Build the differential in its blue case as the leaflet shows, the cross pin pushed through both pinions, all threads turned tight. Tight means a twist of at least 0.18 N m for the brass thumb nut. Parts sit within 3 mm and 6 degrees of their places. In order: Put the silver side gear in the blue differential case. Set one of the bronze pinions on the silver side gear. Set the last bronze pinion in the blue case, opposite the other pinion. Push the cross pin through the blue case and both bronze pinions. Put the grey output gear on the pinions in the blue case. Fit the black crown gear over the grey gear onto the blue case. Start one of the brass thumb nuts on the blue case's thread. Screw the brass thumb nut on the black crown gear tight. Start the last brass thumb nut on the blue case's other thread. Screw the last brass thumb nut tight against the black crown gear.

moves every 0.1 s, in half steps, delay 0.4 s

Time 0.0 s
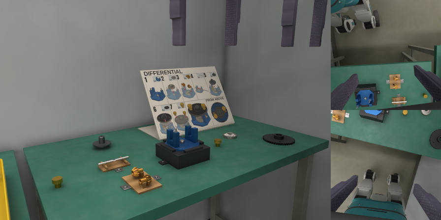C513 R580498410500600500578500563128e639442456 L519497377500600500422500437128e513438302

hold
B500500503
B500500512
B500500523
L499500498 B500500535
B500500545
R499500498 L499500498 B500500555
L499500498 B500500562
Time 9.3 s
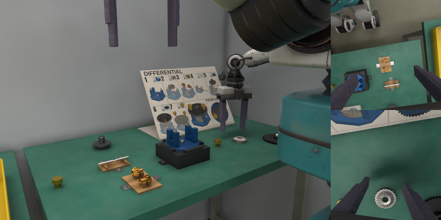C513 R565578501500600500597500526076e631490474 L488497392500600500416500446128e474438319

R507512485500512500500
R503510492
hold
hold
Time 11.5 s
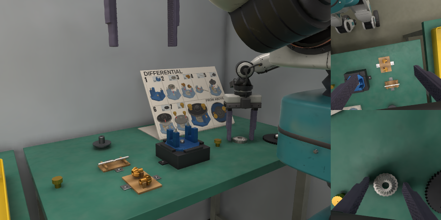C513 R569585490500600500600500504076e637490474 L488497392500600500416500446128e474438319

R500498500499500498460
R500500500500500500460
hold
hold
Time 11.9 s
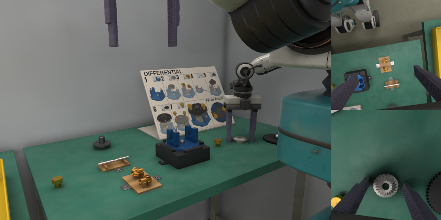C513 R569586490500600500600500504076e637491474 L488497392500600500416500446128e474438319

R500500500500500500460
R500500500500500500490
R500500500500500500490
R500500500500500500490
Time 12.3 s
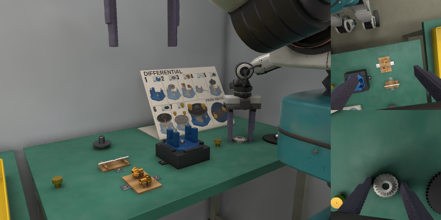C513 R569586490500600500600500504055e637491474 L488497392500600500416500446128e474438319

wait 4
R494482496500502500500
R486462490500506500500
R464444479500514500500
R446434465500522500500
R432430457500528500500
R428432450500530500500
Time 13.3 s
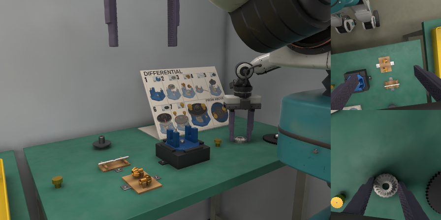C513 R569585490500600500600500504055e637490474 L488497393500600500416500446128e474438319

R426434451500532500500
R425434449498532501500e434466489
R423436450498532501500e434466484
R423442450500532500500e430470479
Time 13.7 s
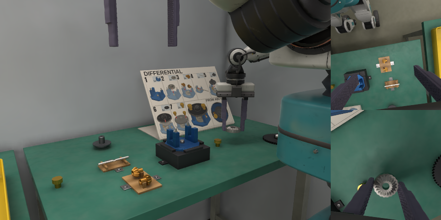C513 R558571483500600500599500488055e630484474 L488497392500600500416500446128e474438319

R418458448501530502500e422480474
R415472444501530502500
R412486441500532500500
R414494443500530500500
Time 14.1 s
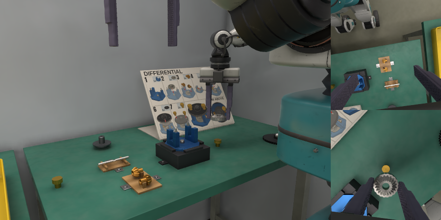C513 R542557472501600499594499465055e616477471 L488497393500600500416500446128e474437319

R428500452501524502500
R449500466501518502500
R474498482
R492498495
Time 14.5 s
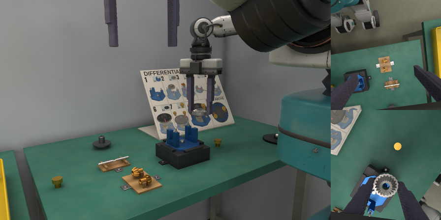C513 R524551460501600499582499443055e598475463 L488497393500600500416500446128e474438319

hold
hold
R500508500
R498520501
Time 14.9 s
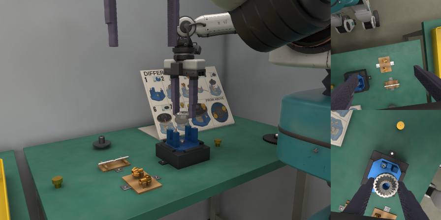C513 R512551451501600500574499433055e587476456 L488497392500600500416500446128e474438319

R496534500
R496544500
R497548499
R498550501
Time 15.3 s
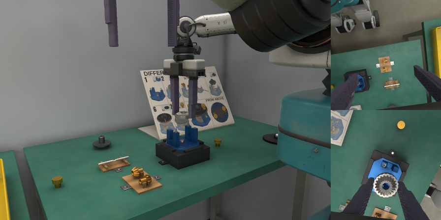C513 R512551451500600500574499433055e587476456 L488497392500600500416500446128e474438319

R500548500
R500542500
R500532500
R500524500
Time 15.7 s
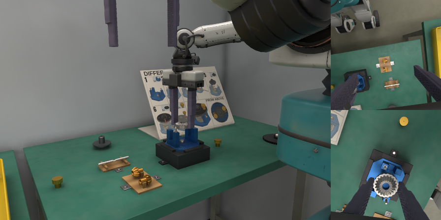C513 R512560451501600499574499433055e585481456 L488497392500600500416500446128e474438319

R500516500
R500510500
R500504500
hold
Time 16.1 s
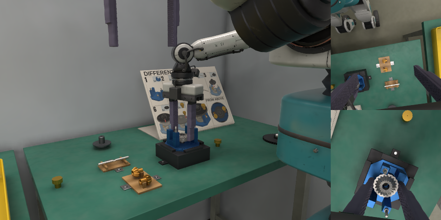C513 R511570451501600499574499433055e584486455 L488497392500600500416500446128e474438319

hold
R500500500500500500511
hold
hold
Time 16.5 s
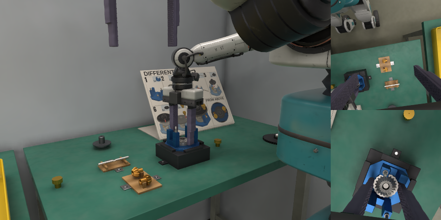C513 R511573451500600500574499433055e584488455 L488497392500600500416500446128e474438319

hold
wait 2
R500490500
R500472500
R500450500
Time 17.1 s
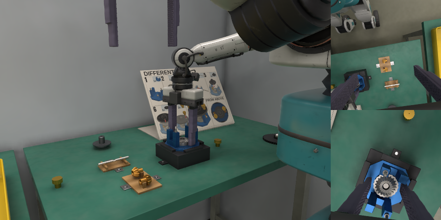C513 R511573451500600500574500433066e584488455 L488497392500600500416500446128e474438319

R500430500
R505422502500502500500
R514424508499504498500
R531440520499510498500
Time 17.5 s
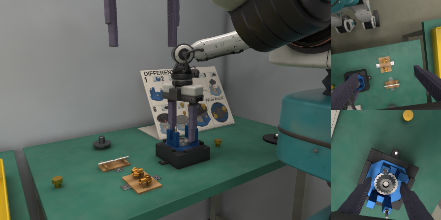C513 R511568451500600500574500433066e584486455 L488497392500600500416500446128e474438319

R555460537500516500500
R574478549500522500500e573472541
R583486556500526500500
R588490557500526500500
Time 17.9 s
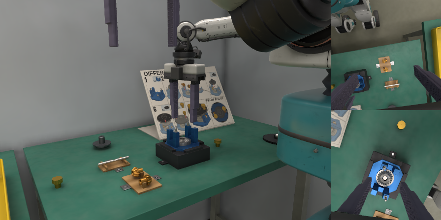C513 R513552453501600500573499431066e587478457 L488497392500600500416500446128e474438319

R588492559499526498500
R588492559499526498500
R588492559499526498500
R588492559500526500500
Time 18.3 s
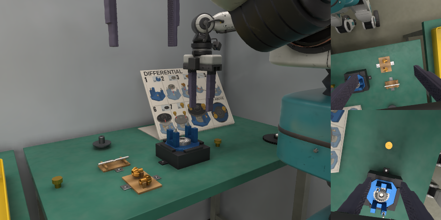C513 R529547464500600500560500420066e602472465 L488497392500600500416500446128e474438319

R588492557500526500500
R577492550499524498500
R558492540499518498500
R537496524499510498500e529492498
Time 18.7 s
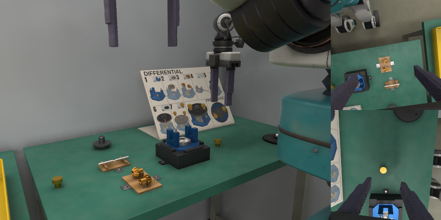C513 R549546477500600500543500410066e621471471 L488497392500600500416500446128e474438319

R516500509502504499500
R503500501
hold
hold
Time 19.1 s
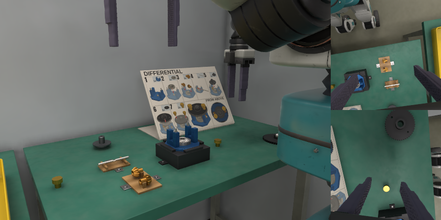C513 R564544487500600500528500404066e636471472 L488497392500600500416500446128e474438319

hold
hold
L497500499500498500500
L490500495500494500500
L481500490503486501500
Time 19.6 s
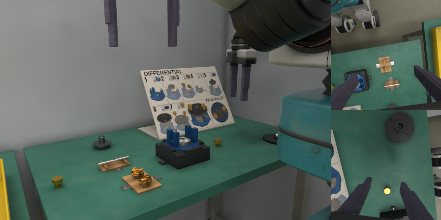C513 R564544488500600500527500404066e638470472 L488497392500600500416500446128e474438319

L473500485504480500500
L464500479504474500500e500510466
L456504474504468500500e502512461
L452506469504462500500e500520455
L450512463506458498500e497530452
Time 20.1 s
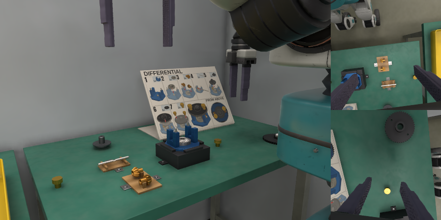C513 R564544488500600500527500404066e638470472 L485497391500600501420500440128e474439318

L448518460505454496500e495536448
L450524457506450493500e495544448
L455532459505448492500e494552451
L462540461505448490500e492560456
